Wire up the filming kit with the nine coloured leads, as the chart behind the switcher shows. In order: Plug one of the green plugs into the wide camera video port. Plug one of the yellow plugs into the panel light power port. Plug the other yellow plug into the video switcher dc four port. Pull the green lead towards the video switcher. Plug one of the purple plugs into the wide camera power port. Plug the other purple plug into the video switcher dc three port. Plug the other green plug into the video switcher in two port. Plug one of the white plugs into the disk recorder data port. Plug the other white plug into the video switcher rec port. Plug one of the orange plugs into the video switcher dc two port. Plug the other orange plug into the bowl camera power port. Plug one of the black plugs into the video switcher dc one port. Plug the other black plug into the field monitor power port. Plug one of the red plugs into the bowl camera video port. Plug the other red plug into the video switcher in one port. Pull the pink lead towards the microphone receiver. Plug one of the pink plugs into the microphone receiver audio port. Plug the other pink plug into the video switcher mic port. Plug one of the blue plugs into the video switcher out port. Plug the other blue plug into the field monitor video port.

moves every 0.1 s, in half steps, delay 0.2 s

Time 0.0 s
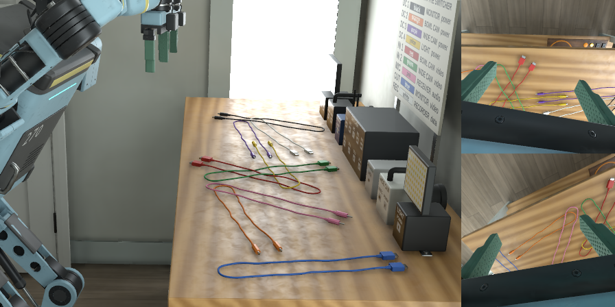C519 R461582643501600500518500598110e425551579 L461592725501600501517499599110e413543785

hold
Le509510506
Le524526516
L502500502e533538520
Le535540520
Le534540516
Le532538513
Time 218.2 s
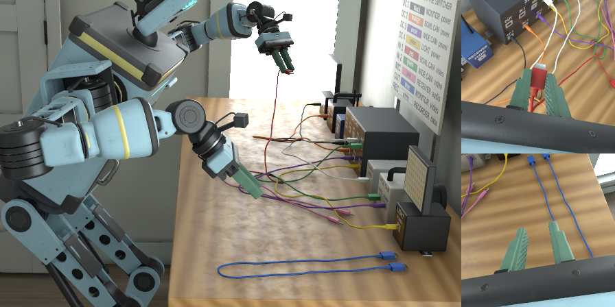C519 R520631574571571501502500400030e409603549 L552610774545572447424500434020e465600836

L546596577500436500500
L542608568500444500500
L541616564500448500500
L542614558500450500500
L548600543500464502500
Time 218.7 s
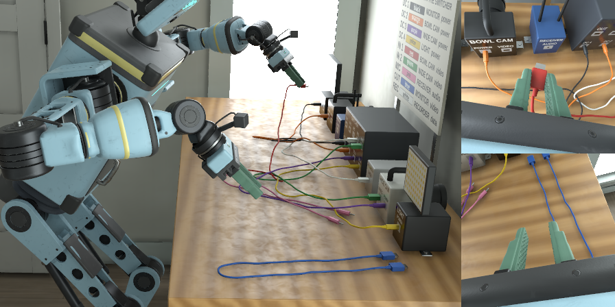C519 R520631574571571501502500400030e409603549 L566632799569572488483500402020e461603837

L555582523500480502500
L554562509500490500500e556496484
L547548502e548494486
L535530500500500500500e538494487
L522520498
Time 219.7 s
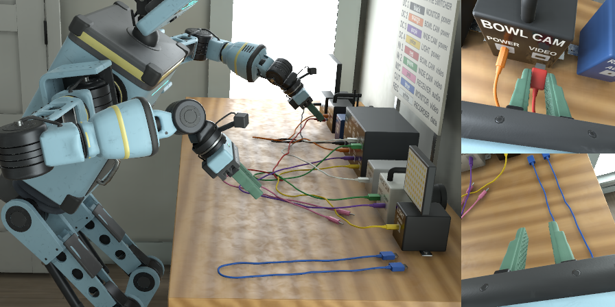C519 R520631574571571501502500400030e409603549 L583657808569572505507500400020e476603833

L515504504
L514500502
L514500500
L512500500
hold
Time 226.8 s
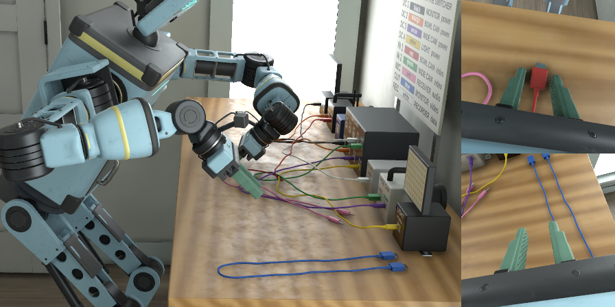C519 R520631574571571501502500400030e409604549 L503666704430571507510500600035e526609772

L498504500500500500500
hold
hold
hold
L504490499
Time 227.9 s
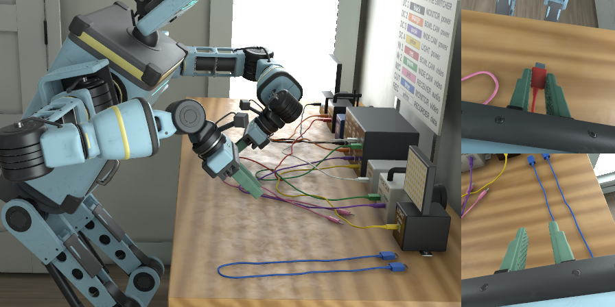C519 R520631574571571501502500400030e409604549 L507655704430571506508500600020e526603773

L530374509500452500500e475440557
L532374511500446500500e471442558
L536382510500442502500e467450558
L542416511500434502500e464466563
L551452514500424500500e457478572
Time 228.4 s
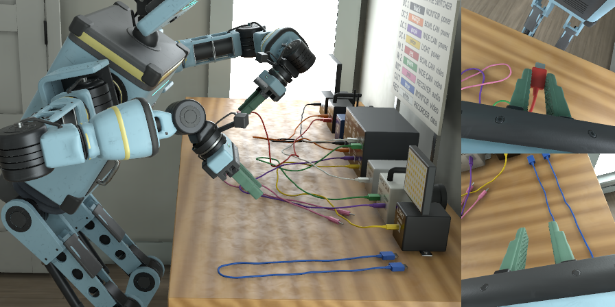C519 R520631574571571501502500400030e409604549 L517619706434571476466500594020e519585788

L554482517500420500500e452490577
L556496519500420500500
L558500519500420500500
L558500521500420500500
L559500523502420498500e450492551
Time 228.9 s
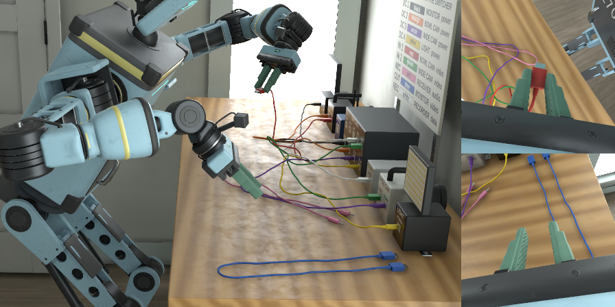C519 R520631574571571501502500400030e409604549 L529610710461571441417500555020e509582804

L561500524502420498500e452486543
L559500527500420500500e461492533
L560500530500420500500e469492523
L560500532500420500500e476484514
L556498533500422500500e487482504
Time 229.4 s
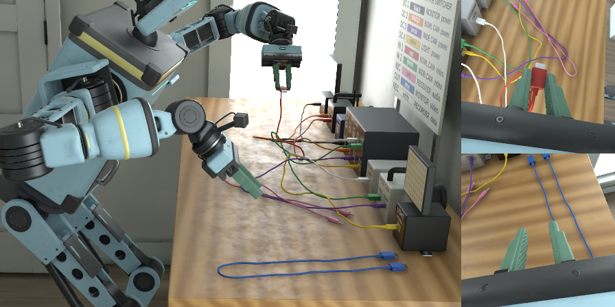C519 R520631574571571501502500400030e409604549 L546610718516571431403499477020e495581818

L554500533500424500500e501492496
L554504533500424498500e518506487
L555526537500422498500e531516479
L555552539500420500500e539512469
L555580539498418500500
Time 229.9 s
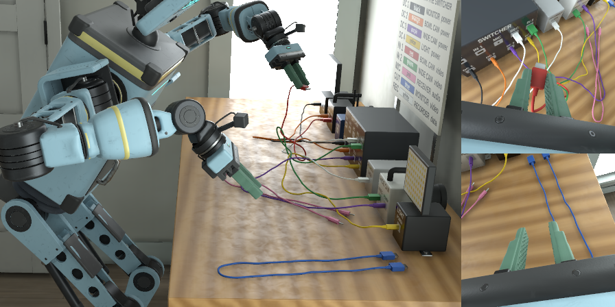C519 R520631574571571501502500400030e409604549 L560610726554571455436500423020e495579818

L553602538498422500500
L556600531500440500500
L560584520500464500500e541524457
L556562509500482498500
L549546504
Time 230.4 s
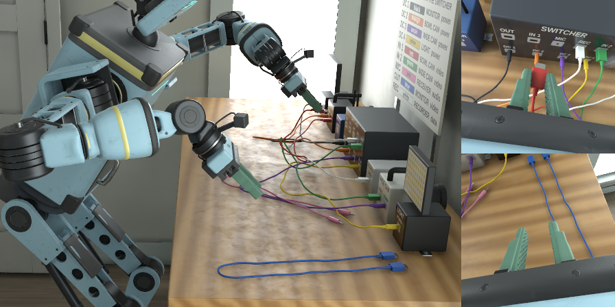C519 R520631574571571501502500400030e409604549 L574631736570571499498500400020e507585807

L536530500
L524520500
L512510500
hold
hold
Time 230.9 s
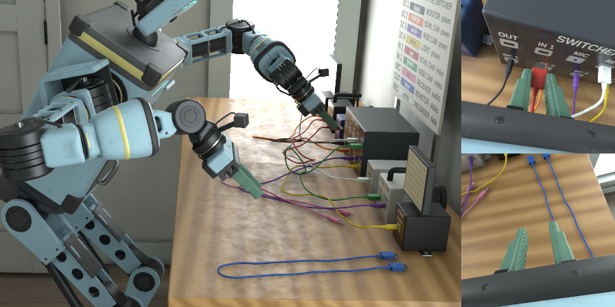C519 R520631574571571501502500400030e409604549 L586643738571571504506500400020e512589801

hold
hold
L508498501
L516496499500502502500
L520498499
L518500499
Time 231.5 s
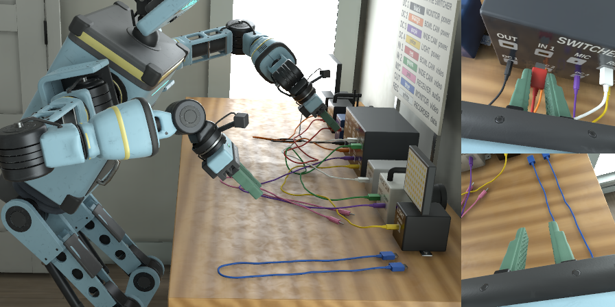C519 R520631574571571501502500400030e409604549 L587643738571571504506500400020e513590801

L518502501
L516500501
L512498500
hold
L508498501499500496500
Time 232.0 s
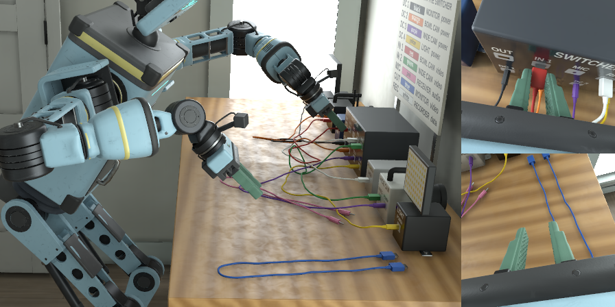C519 R520631574571571501502500400030e409604549 L591643738569572504505500400020e514590799

hold
hold
L512498502e501494496
L518498501
L523498502
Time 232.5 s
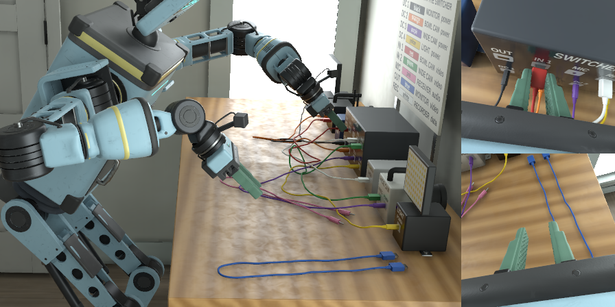C519 R520631574571571501502500400030e409604549 L591643738570572504505500400020e514589799

L525498502
L525498502
hold
L511498502
L504498501
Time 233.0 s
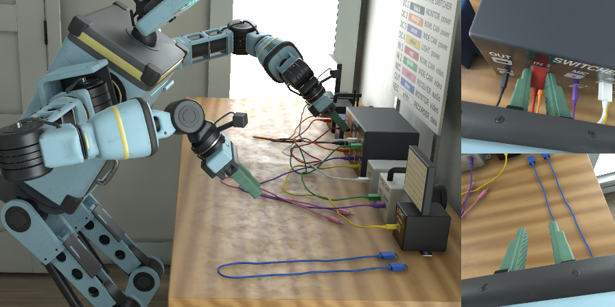C519 R519631574571571501502500400030e409604549 L593643738569572503505500400020e514589798

L500498502
L496498501
L496498501
hold
hold
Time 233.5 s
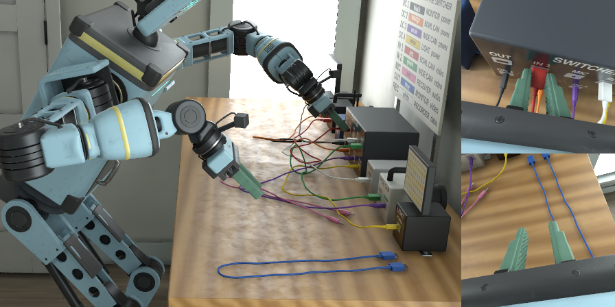C519 R520631574571571501502500400030e409604549 L593643738570571503505500400020e514590799

L498500500
hold
hold
hold
L500500500500500500500
hold
hold
hold
L500500500500500500512
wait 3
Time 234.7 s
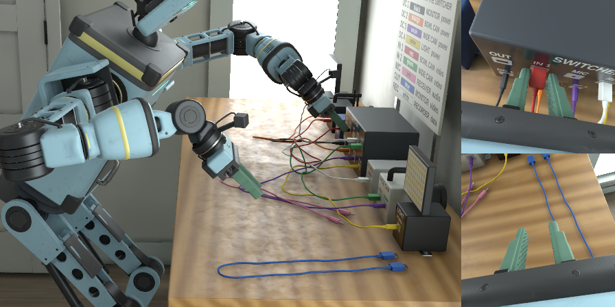C519 R520631574571571501502500400030e409604549 L593643738571571503505500400031e514590799

L496498501
L484486501
L470472501500500502500
L453460498
L439458488500506502506
L417470465501520508500e483478517
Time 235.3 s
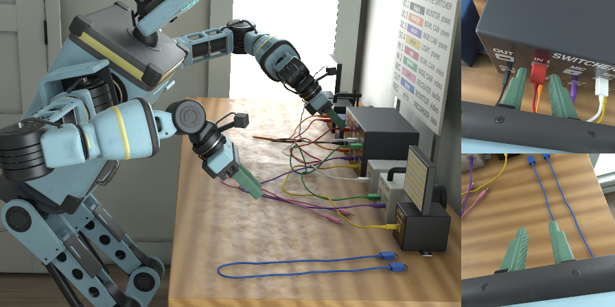C519 R520631574571571501502500400030e409604549 L588639738570571503505500400032e512587802

L398490446502532514500e486480513
L389502432503540518500e494484501
L390508425503544520500e501484492
L390508425506544521500
L390506425507544519500
